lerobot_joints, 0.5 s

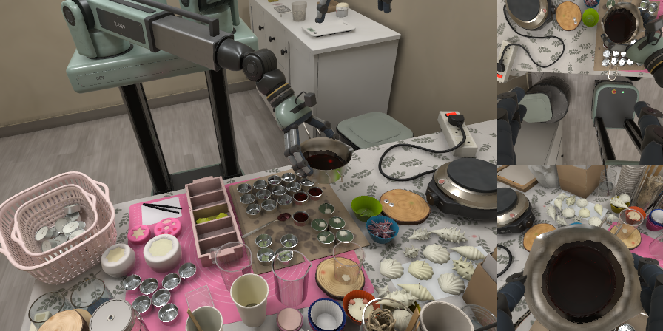R joints -39 83 189 -7 -39 100, 666 300 159, 59 37 -72, 54 -84 1, 103, tips 0 -60 145, 12 62 147, -12 58 147. L joints 28 115 170 0 -115 62, 520 424 417, 0 0 -100, 0 -100 0, 126, tips 0 75 145, 12 -74 147, -12 -74 147. Torso joints 648. Camera 1255 39 638, -78 13 -61, 23 97 -9
{"right_j1.pos": -38.8, "right_j2.pos": 83.1, "right_j3.pos": 189.0, "right_j4.pos": -7.5, "right_j5.pos": -39.3, "right_j6.pos": 99.7, "right_grip.pos": 82, "right_thumb_x.pos": 0.0, "right_thumb_y.pos": -60.1, "right_thumb_z.pos": 145.5, "right_index_x.pos": 11.5, "right_index_y.pos": 62.2, "right_index_z.pos": 147.0, "right_middle_x.pos": -11.5, "right_middle_y.pos": 57.8, "right_middle_z.pos": 146.9, "left_j1.pos": 28.4, "left_j2.pos": 115.5, "left_j3.pos": 169.6, "left_j4.pos": 0.0, "left_j5.pos": -115.2, "left_j6.pos": 61.6, "left_grip.pos": 100, "left_thumb_x.pos": 0.0, "left_thumb_y.pos": 75.2, "left_thumb_z.pos": 145.4, "left_index_x.pos": 11.5, "left_index_y.pos": -74.1, "left_index_z.pos": 146.5, "left_middle_x.pos": -11.5, "left_middle_y.pos": -74.1, "left_middle_z.pos": 146.5, "t1.pos": 648.1}

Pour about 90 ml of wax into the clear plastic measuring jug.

{"right_j1.pos": -26.3, "right_j2.pos": 85.9, "right_j3.pos": 188.1, "right_j4.pos": 5.5, "right_j5.pos": -46.1, "right_j6.pos": 69.8, "right_grip.pos": 70, "right_thumb_x.pos": 0.0, "right_thumb_y.pos": -41.7, "right_thumb_z.pos": 147.1, "right_index_x.pos": 11.5, "right_index_y.pos": 44.1, "right_index_z.pos": 149.0, "right_middle_x.pos": -11.5, "right_middle_y.pos": 38.5, "right_middle_z.pos": 147.8, "left_j1.pos": 28.4, "left_j2.pos": 115.5, "left_j3.pos": 169.5, "left_j4.pos": 0.0, "left_j5.pos": -115.2, "left_j6.pos": 61.6, "left_grip.pos": 100, "left_thumb_x.pos": 0.0, "left_thumb_y.pos": 75.2, "left_thumb_z.pos": 145.4, "left_index_x.pos": 11.5, "left_index_y.pos": -74.1, "left_index_z.pos": 146.5, "left_middle_x.pos": -11.5, "left_middle_y.pos": -74.1, "left_middle_z.pos": 146.5, "t1.pos": 648.2}
